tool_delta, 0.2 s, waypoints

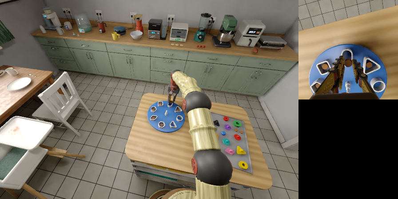R 198 826 710, 0 100 0, 92 0 -39, 23. Base. Camera 915, 0 75 66, 100 0 0

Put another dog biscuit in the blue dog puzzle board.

R503495501500501499497 B500500500
